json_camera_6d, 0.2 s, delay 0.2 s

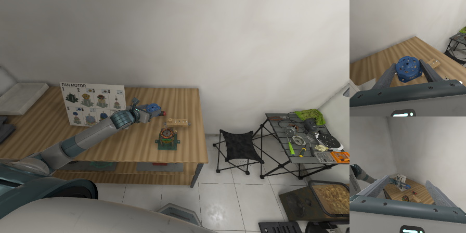R 407 -31 293, -80 -42 43, 59 -42 69, 128. L -132 -47 819, 39 -24 89, 89 35 -29, 82. Base. Head 16 51. Camera 1643, 0 -63 -77
{"right": {"position": [0.407, -0.031, 0.293], "rotation": [0.106, -0.807, -0.581, 0.593, -0.418, 0.688], "gripper": 0.128}, "left": {"position": [-0.132, -0.047, 0.819], "rotation": [0.241, -0.905, -0.351, 0.889, 0.351, -0.294], "gripper": 0.082}, "base": [0.000, 0.000, 0.000], "head": [0.283, 0.883]}

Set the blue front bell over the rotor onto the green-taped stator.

{"right": {"position": [0.408, -0.029, 0.292], "rotation": [0.106, -0.806, -0.582, 0.593, -0.419, 0.688], "gripper": 0.128}, "left": {"position": [-0.065, -0.008, 0.736], "rotation": [0.181, -0.925, -0.335, 0.936, 0.266, -0.229], "gripper": 0.072}, "base": [0.000, 0.000, 0.000], "head": [0.285, 0.883]}
